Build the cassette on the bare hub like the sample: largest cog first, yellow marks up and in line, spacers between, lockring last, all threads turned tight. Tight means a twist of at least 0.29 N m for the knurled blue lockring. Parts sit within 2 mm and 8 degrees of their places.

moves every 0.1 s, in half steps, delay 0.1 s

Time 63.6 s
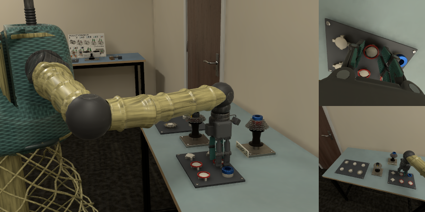C516 R551631533500600500521500402048e454566461

hold
hold
hold
hold
hold
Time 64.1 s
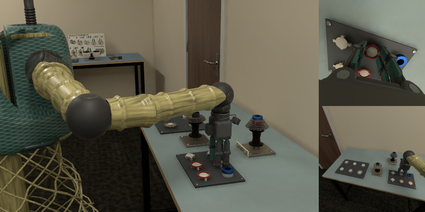C516 R551631533500600500521500402038e454566461

hold
hold
R500478502
R500452506
R497428516
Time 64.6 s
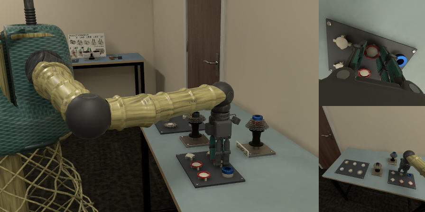C516 R551629533500600500521500402038e453566461

R492414529
R486412551498500502500
R481420573
R477434593
R472450602
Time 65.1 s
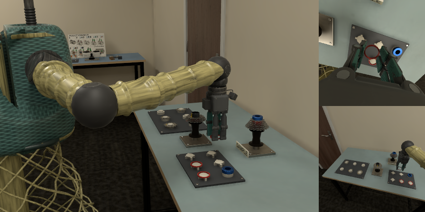C516 R548608543500600500521500402038e458557463

R470466608
R470476612
R472486610
R474492608
R474500600e542448551
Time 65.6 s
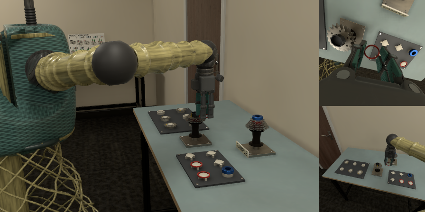C516 R541599571500600499521499402038e471532475

R477506587
R488516557
R493518536
R495512520
hold
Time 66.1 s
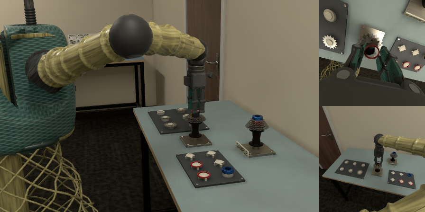C516 R536601591500600499521499402038e481520488

hold
R500500500
hold
hold
hold
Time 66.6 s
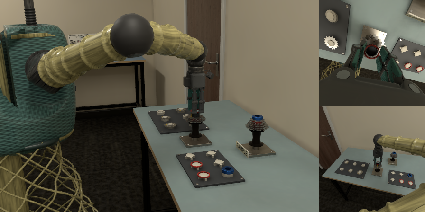C516 R536602593500600500521500402038e481520488

hold
hold
R498504500
R498508500
R500508500
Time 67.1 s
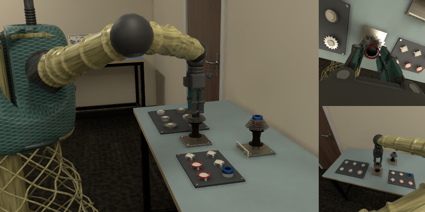C516 R536602592500600500521500402038e481520488

R500506500
R498506502
R500510502
R500510500
R500508500
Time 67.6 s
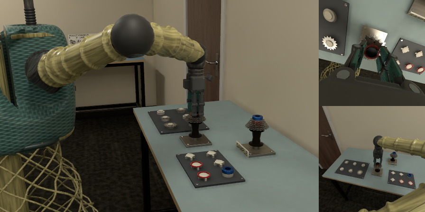C516 R536605592500600500521500402038e482520488

R500506500
R500508500
R500508502
R500508502
hold
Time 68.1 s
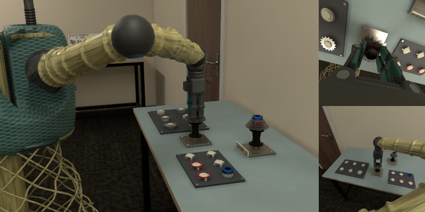C516 R536607592500600500521500402038e482520489

hold
R500500500500500500511
hold
hold
hold
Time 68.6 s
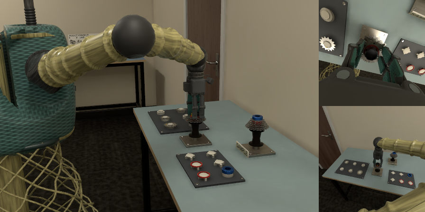C516 R536607592500600500521500402049e482520489

hold
hold
R498482502e496504494
R496464506500500500508
R482460527500506500500
R468466554500514500512
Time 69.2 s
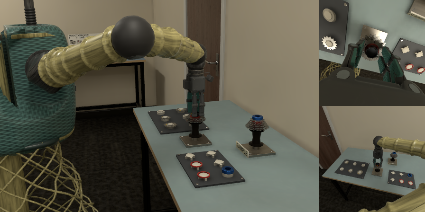C516 R536604593500600500521500402053e482520488

R456482573500518500500e524458548
R450496582500518500509e530456558
R448510584500518502500e535458569
R450516582500518502503e535460571
R450528580502518500500e536468575
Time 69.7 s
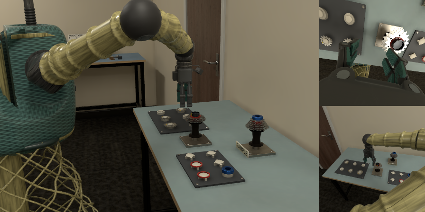C516 R524600612500600499505499400073e488509502

R452540577502518500500e538476577
R457558565502518502500e540490577
R466572554502518502500e539502571
R477576536502518500500e534510557
R486574521502518500500e529518542
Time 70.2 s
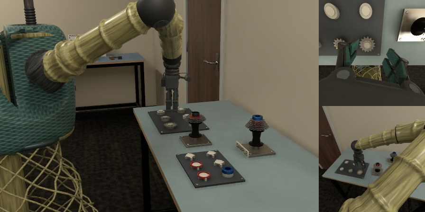C516 R513613630500600499488499401076e499503523

R491558509502516500500e522520526
R496540504502512500500e513516513
R500518502e506508504
R500506500e502504500
Re500500498
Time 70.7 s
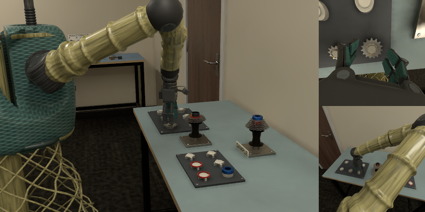C516 R511626634500600500476500403076e504507531

R498500500
hold
hold
R500510500500500500496
R500522500
R500526500
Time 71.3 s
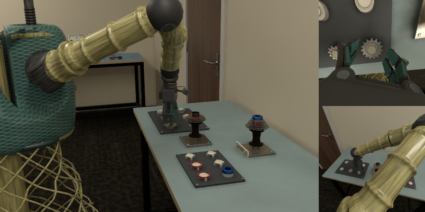C516 R511627633500600500476500403076e505507531

R500520500e506510506
R500512500e504510502
Re502506500
hold
hold
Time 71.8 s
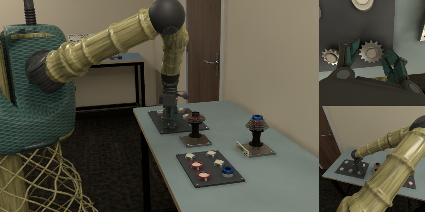C516 R511632633500600500476500403072e506509532

R498498500500500500481
hold
hold
R500500502
hold
